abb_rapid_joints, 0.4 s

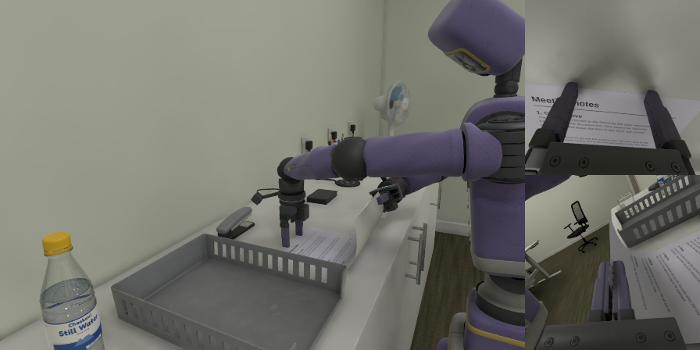R joints 35 58 -63 118 -15 33 -94, 282 -8 114, 7 99 8, 93 -3 -36, 2. L joints 92 9 -108 47 100 -73 -143, 477 68 13, 0 0 -100, 0 -100 0, 68. Torso joints 299. Camera 110 810 387, 50 -83 -24, -86 -51 -4
T_ROB_R: MoveAbsJ [35.2,57.5,-62.9,118.0,-15.2,33.3,-94.4], vmax, fine, tool0;
T_ROB_R: g_MoveTo 1.6;
T_ROB_L: MoveAbsJ [92.2,9.2,-108.0,46.9,99.7,-73.3,-142.9], vmax, fine, tool0;
T_ROB_L: g_MoveTo 68.0;
Set_torso [299.4];

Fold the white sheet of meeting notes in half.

T_ROB_R: MoveAbsJ [42.4,57.6,-67.9,116.4,-12.1,30.0,-77.0], vmax, fine, tool0;
T_ROB_R: g_MoveTo 0.3;
T_ROB_L: MoveAbsJ [92.2,9.2,-108.0,46.9,99.7,-73.2,-142.9], vmax, fine, tool0;
